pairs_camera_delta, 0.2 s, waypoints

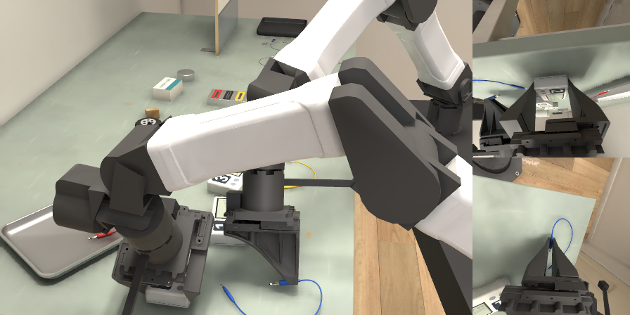R 78 161 746, -2 100 6, -14 6 -99, 6. L -91 180 727, 10 43 90, -98 -11 16, 60. Camera 542, 1 -86 -51

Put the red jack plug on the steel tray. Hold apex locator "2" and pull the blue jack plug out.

R: position x=+0 y=-12 z=+6 rotation rx=+0.3 ry=+0.0 rz=+0.9 grip=-6 | L: position x=+0 y=+0 z=+0 rotation rx=+0.0 ry=+0.0 rz=+0.0 grip=-10
